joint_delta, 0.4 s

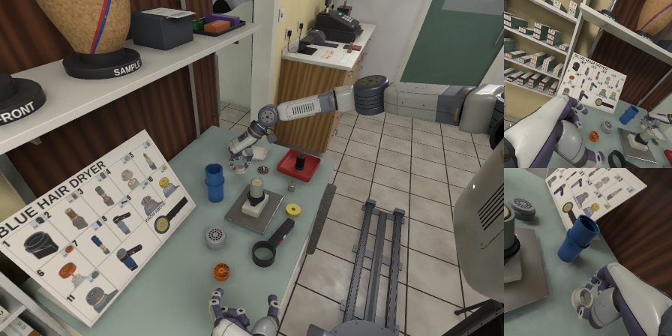R joints 74 30 -96 49 109 -37 -33, 725 -217 56, 0 0 -100, 76 64 0, 17, tips 15 25 124, 16 69 125, 6 44 64, -10 41 57, -22 41 52. L joints -45 69 28 131 65 -19 72, 450 277 233, 30 -81 -50, -94 -35 0, 52, tips 15 -1 124, 15 -92 125, 6 -43 75, -10 -40 66, -22 -39 59. Torso joints 801. Base. Camera 364 458 688, 32 -70 -64, -90 -44 3

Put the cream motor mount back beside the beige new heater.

R636574387758380523775485t501515496i502484496m500501499r499501500l500500499 L500500499500498501502501t500500500m499500499r500499499l500500500 B500500500
